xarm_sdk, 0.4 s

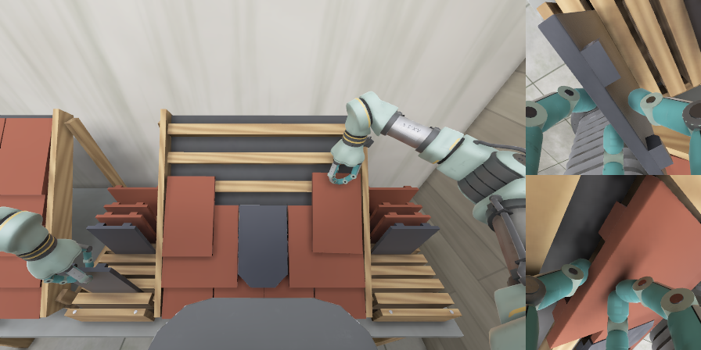R 567 -250 1106, 3 0 -100, -100 0 -3, 17, tips 0 -28 150, 2 10 145, -7 9 143. L 315 522 962, 0 0 -100, 100 0 0, 29, tips 0 23 147, 20 -12 147, -19 -11 147. Base. Head 0 42. Camera 108 2 1538, 74 0 -67, 0 -100 0
right.set_servo_cartesian([566.8, -250.2, 1105.9, -178.1, 0.1, -89.8])
right.set_gripper_position(101)
right.move_thumb(0.0, -28.1, 150.2)
right.move_index(2.2, 10.1, 144.6)
right.move_middle(-6.7, 8.6, 143.2)
left.set_servo_cartesian([314.9, 522.0, 962.3, -179.9, 0.0, 89.8])
left.set_gripper_position(175)
left.move_thumb(0.0, 22.7, 146.5)
left.move_index(19.8, -11.6, 146.6)
left.move_middle(-19.4, -11.0, 146.6)
base.move(0.0, 0.0, 0.0)
head.move(0.1, 42.1)

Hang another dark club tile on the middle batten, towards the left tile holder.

right.set_servo_cartesian([570.6, -251.0, 1103.4, -174.5, -0.1, -89.8])
right.set_gripper_position(153)
right.move_thumb(0.0, 10.8, 128.3)
right.move_index(-25.0, -14.5, 116.7)
right.move_middle(20.5, -11.7, 119.3)
left.set_servo_cartesian([315.5, 521.9, 962.1, -179.9, 0.0, 89.8])
left.set_gripper_position(179)
left.move_thumb(0.0, 22.9, 146.6)
left.move_index(20.2, -11.7, 146.7)
left.move_middle(-19.7, -11.1, 146.7)
base.move(0.2, 0.0, 0.0)
head.move(0.2, 42.1)
